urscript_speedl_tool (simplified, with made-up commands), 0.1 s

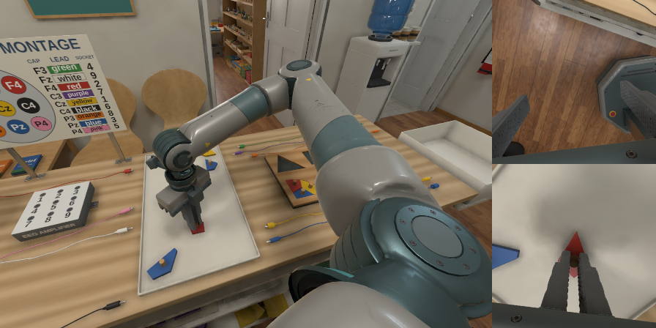R -145 525 347, 0 100 0, 58 0 82, 12. L -528 327 -136, 0 100 0, 71 0 71, 128. Base. Head -45 41. Camera 555, 0 66 75, 100 0 0

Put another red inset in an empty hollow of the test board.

right: speedl(in_tool([-0.005, -0.005, -0.055, 0.00, 0.00, 0.00]), a=5)
right: rq_move(242)
left: speedl(in_tool([0.000, 0.000, 0.000, 0.00, 0.00, 0.00]), a=5)
left: rq_move(0)
set_base([0.000, 0.000, 0.00])
set_head([0.00, 0.00])
